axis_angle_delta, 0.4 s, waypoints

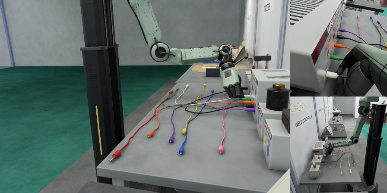R 607 7 28, 44 3 -90, -25 -96 -15, 0, tips 19 44 128, 25 63 131, 8 54 76, -14 52 68. Base. Camera 410 -1217 364, -23 94 -25, 97 23 -5

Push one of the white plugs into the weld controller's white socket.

position: 0.5 0.1 0.2; rotation: 0.00 -1.00 -0.03 0.5; thumb: 0.4 0.6 -0.2; index: 0.1 -0.8 -0.4; middle: 0.0 0.0 0.0; ring: 0.0 0.0 0.0
base: 0.0 0.0 0.0
